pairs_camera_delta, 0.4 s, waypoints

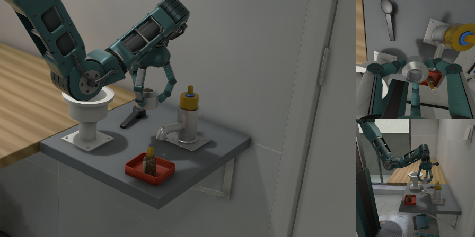R -76 -55 1482, -8 90 43, 63 38 -68, 48, tips 0 -33 152, 28 16 151, -27 16 151. Base. Camera 1606, 8 -90 -43

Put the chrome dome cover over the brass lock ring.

position x=+87 y=-72 z=-7 rotation rx=-0.6 ry=+5.8 rz=+3.1 grip=-14 thumb thumb_x=+0 thumb_y=+33 thumb_z=-16 index index_x=-39 index_y=-23 index_z=-26 middle middle_x=+39 middle_y=-23 middle_z=-27 | base forward=+0 left=+0 turn_left=+0.0
